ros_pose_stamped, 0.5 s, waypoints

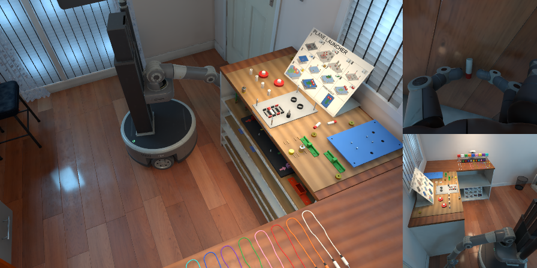R 628 110 17, -1 0 -100, 79 61 -1, 27, tips 0 -26 158, 30 125 157, 0 24 160, -30 123 159. Base. Camera 221 -1647 1955, 5 65 -76, 99 -13 -5
pose: {position: {x: 0.6280, y: 0.1102, z: 0.0173}, orientation: {x: -0.443, y: -0.897, z: 0.003, w: 0.002}}
gripper: {position: 0.0268}
thumb: {thumb_x: 0.0000, thumb_y: -0.0263, thumb_z: 0.1577}
index: {index_x: 0.0303, index_y: 0.1245, index_z: 0.1567}
middle: {middle_x: 0.0000, middle_y: 0.0238, middle_z: 0.1604}
ring: {ring_x: -0.0303, ring_y: 0.1229, ring_z: 0.1586}
base: {forward: 0.0000, left: 0.0000, turn_left: 0.000}

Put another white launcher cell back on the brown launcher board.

pose: {position: {x: 0.6282, y: 0.1100, z: 0.0024}, orientation: {x: -0.443, y: -0.897, z: 0.003, w: 0.001}}
gripper: {position: 0.0271}
thumb: {thumb_x: 0.0000, thumb_y: -0.0263, thumb_z: 0.1580}
index: {index_x: 0.0303, index_y: 0.1244, index_z: 0.1570}
middle: {middle_x: 0.0000, middle_y: 0.0242, middle_z: 0.1602}
ring: {ring_x: -0.0303, ring_y: 0.1254, ring_z: 0.1562}
